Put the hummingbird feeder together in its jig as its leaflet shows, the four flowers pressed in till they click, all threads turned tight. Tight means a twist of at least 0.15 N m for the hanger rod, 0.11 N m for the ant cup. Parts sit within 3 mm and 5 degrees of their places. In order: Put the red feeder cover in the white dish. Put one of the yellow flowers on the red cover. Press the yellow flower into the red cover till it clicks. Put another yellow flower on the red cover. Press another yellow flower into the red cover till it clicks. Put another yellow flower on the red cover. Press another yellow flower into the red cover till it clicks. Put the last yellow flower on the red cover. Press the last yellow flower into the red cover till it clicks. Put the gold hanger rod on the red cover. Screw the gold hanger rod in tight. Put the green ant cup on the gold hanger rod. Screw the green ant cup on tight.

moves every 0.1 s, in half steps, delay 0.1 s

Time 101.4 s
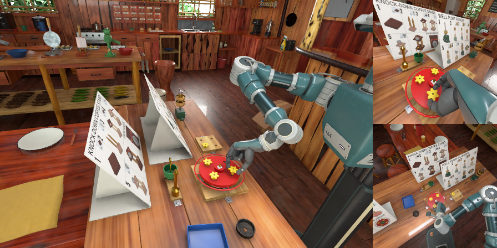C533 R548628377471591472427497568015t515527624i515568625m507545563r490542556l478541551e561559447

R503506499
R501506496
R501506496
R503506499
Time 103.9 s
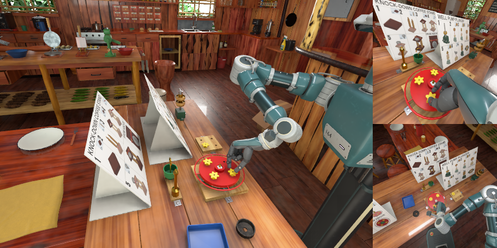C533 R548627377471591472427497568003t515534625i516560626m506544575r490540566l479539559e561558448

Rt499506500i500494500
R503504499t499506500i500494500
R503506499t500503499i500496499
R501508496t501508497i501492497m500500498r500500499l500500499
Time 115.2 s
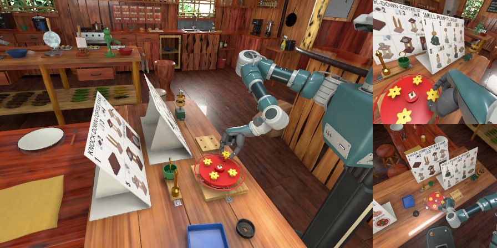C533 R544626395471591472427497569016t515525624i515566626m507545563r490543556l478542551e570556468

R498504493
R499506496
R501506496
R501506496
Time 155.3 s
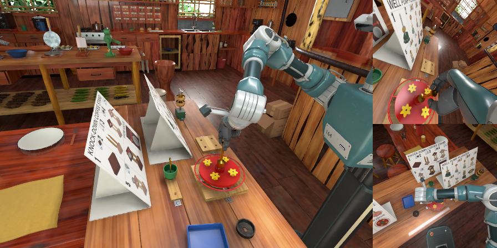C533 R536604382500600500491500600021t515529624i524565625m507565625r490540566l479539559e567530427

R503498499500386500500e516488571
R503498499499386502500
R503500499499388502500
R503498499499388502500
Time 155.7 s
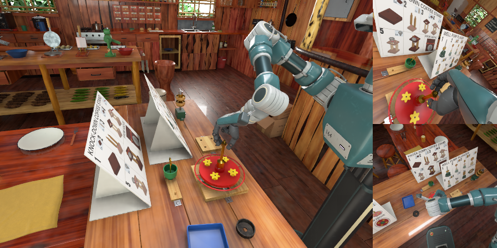C533 R536604382500600500419500559021t515529624i524565625m507565625r490540566l479539559e570527442

R503498499499386502500
R502498501500386500500m500499500e537534609
R502498501500394500500t500504500i499496500m500495500
R503498499499406502500m500495500e533532572
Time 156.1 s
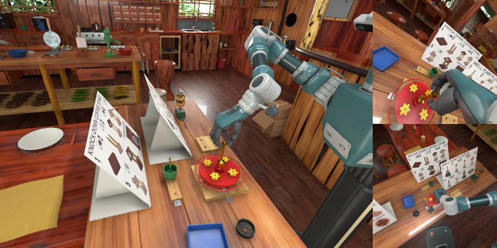C533 R537604383501600501402501478021t515529624i524564625m507565626r490540566l479539559e577532464

R501500498497424501500i500496500m500494499e527520547
R499500497497458501500t500503500i500496500m500499499
R499498497498486499500t500499500i500496500
Ri500495500m500501500
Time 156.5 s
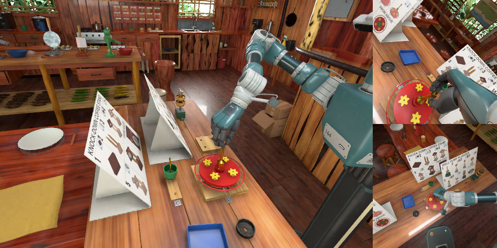C533 R537604383499600501422500438013t515531624i524559625m507560625r490540566l479539559e582536474

Ri500495500
R503500499500514500500t500502500i500499500
R503502499500548500500t500507498i499499499m500498499r500500499l500500499e487494481
R503502497501580498500t501508498i499498499r500500497l501500497
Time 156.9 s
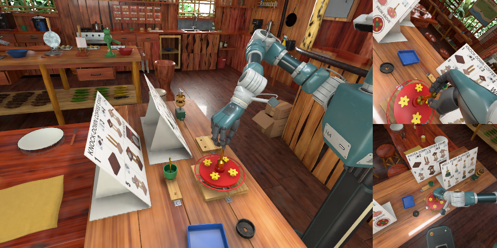C533 R537604383500600500417500444013t515531624i524557626m507561625r490540566l479539559e582536474

R501502496501600498500i499497498m499497499
R501500496500610500500t502507499i499496499m499496499r500500497
R501500496502614501500t502508498i499495498r500500497l500500498e464466393
R503500497503614499500t502510497m500495498l500500498
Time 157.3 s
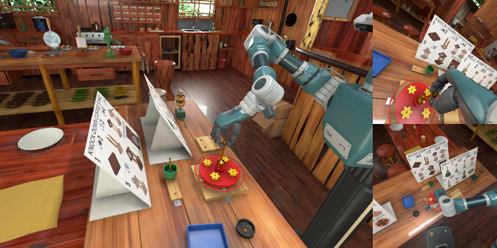C533 R537604383500600499401500516011t515533624i524557625m506561625r490540563l479539556e575531460

R503502499503612499500t502511497i499494498m500494498r500500497l500501498
R503502499501612498500t502512496m500493497r500500497l501501498e476500408
R503502499501614498500l500501498
R505502497501614498500r500501497l500501498
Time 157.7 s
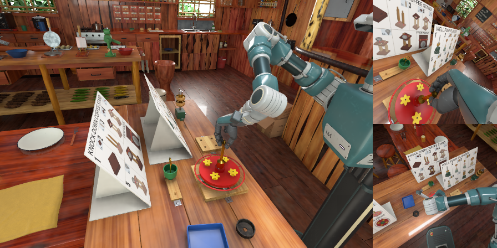C533 R536604383500600500455500590009t515534624i524557625m506560625r490540559l479540553e568528435

R505502497501612498500i498493497
R503502499501612498500
R503502499501612498500r499501499l500501499e485528474
R503502499499612497500
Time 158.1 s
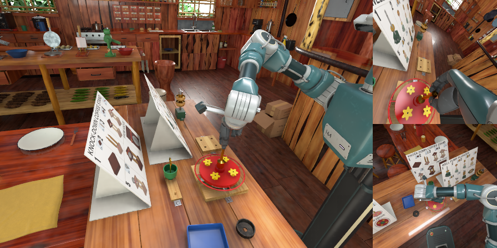C533 R536604383500600501537500593009t515534623i524557625m506560625r490541557l479541552e565534426

R503500497499612497500
R503500499498612499500r500502499
R503502497500612500500
R503500497500612500500t502510497m500494497
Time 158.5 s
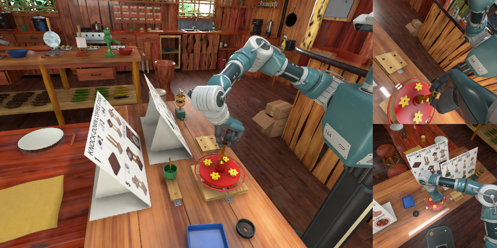C533 R536604383500600500594500535009t515534623i524557625m506560625r490543556l478542551e563538431

R503500497500612500500t502507498i499495498m500495498
R503500497498612499500
R503500497498612499500t502507498m500496498
R503498497500612500500e537476584
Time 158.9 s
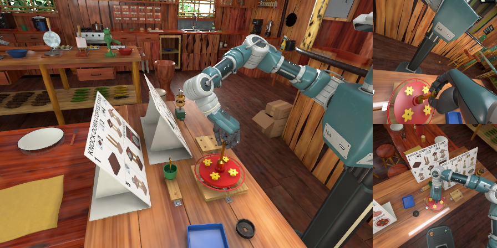C533 R536604383500600500593501463010t515533624i524556625m506560625r490543556l478542551e565538443

R503498497501612498500t501508498i499496499
R501498496498610499500t501505499i499497499m500498499
R501498496497598501500t500501500i500499500m500499500e552454551
R501498496497578501500t500499500i500501500m500501500
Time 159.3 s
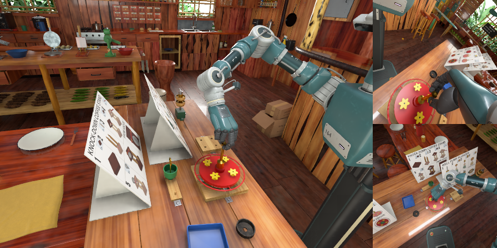C533 R537605383500600501536501407011t515532624i524556625m506560625r490543556l478542551e575531459

R501498496498544499500i500502500m500501500
Rt501499500i500502500m500502500
Rt501499500i500503500m500503500
hold
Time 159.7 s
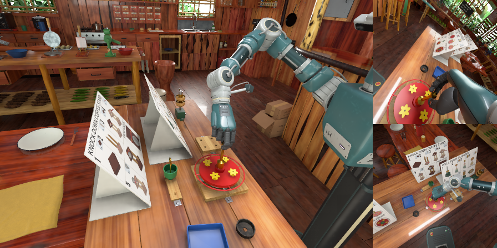C533 R537604383501600500509500400016t515529624i524559625m507562625r490543556l478542551e581525463

R503500499501490503500t500500499
R503500499501466503500
R501500498500438500500
R499500497500410500500i500502500r500499501l500499501
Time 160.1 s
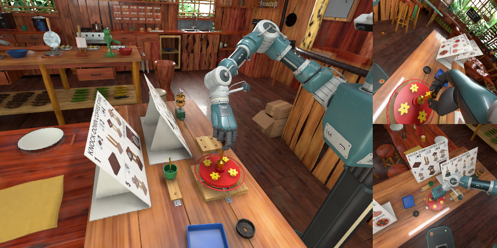C533 R537604383500600500526500404017t515529623i524560625m507563625r490543556l478542551e579527463

R501500498502394501500t500500501i500503500m500501500r500498504l501498502
R503500497502388501500i500504501r500499503l501497503
R503500497500386500500r500499502l501499505e458528410
R503502497500386500500r500499505
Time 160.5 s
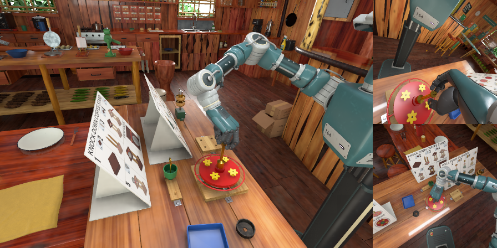C533 R536604383500600500591500460020t515529624i524564626m507564625r490542559l479539554e566538447

R503500497502386501500m500501501l500500503
R503500497502388501500r500499504l500500502
R503500497502388501500t500499500r500500502l500500502
R503500497501386503500r500500502e500486449
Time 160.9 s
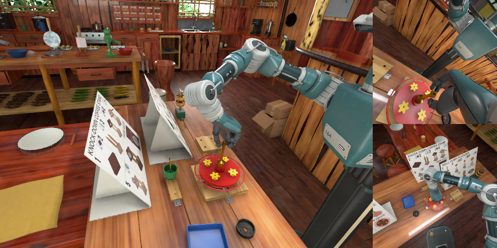C533 R536604383501600499595500531021t515529624i524565626m507565626r490540564l479539558e563540434

R503500497501386503500r500500502l500500502
R503500497503386503500e516456470
R503500499501386503500
R503498499501386503500e518462510
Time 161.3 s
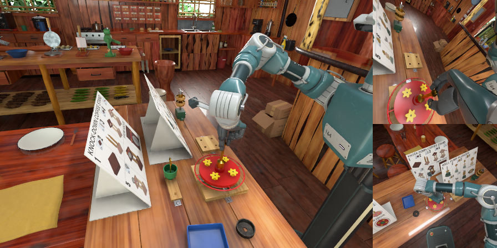C533 R536605383500600500529500596021t515528624i524565626m507565626r490540566l478539560e565533426

R503498499499388502500
R503498499499388502500
R503498499501388503500
R503498499501388503500
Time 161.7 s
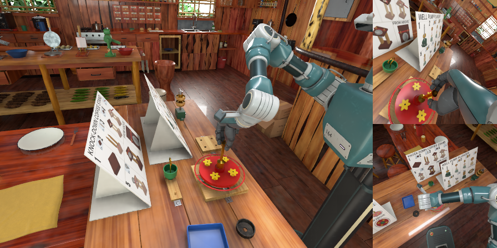C533 R536604382500600500457500590021t515528624i524565626m507565626r490540566l478539560e568528432

R503498499500388500500
R503498499500388500500
R503498499499388502500
R503500499499388502500
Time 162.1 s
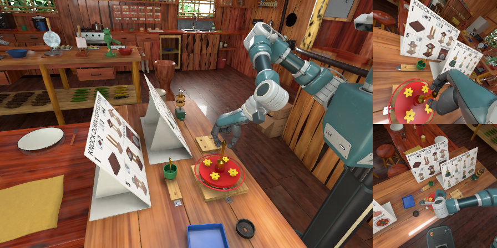C533 R537604383501600501404500528021t515528624i524565626m507565626r490540566l478539560e572528450

R502500501500392500500t500504500i500494500m500495500
R502498501498402499500t500505500i500493500m500494500e536538582
R501500498497412501500t500505500i500493500m500494500e533522559
R501498498497442501500t500505500i500493499m500499499
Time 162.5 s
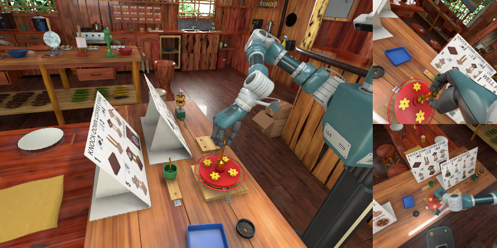C533 R537604383500600501416501446013t515532624i524559626m507561626r490540566l478539560e581536473

Rt500501500i499497499m500498499
Rt500507498i499496498m500495498r500500499l501500499
R501500498t501511496i498496498m499493498r500500497l501500497
Rm499494498
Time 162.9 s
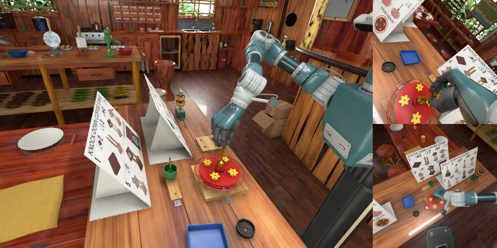C533 R537604383500600500422500438011t515533625i524557625m507560626r490540566l479539559e582537475

R501500498500500500500t501511497i499495499r500500497l501500497
R501500498500514500500m500494498r500500497l501500497
R501500498501550498500t500511497e487492477
R501500496501584498500r500500497l500500498
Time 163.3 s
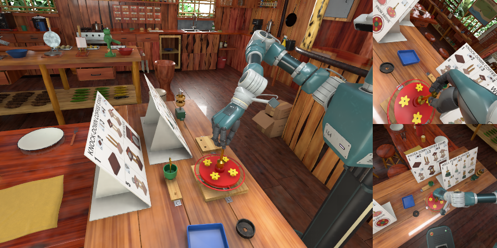C533 R537604383500600500416500445010t515533624i524557626m506560626r490540561l479539555e582536474

R502502494500602500500i499495498r500500497l500500498
R502502494500610500500t502513496i499494498m500493497l500500498
R501502496501614498500t503514496m500492497r500501498l500501498e463466391
R501502496503616499500t503515495m500491496
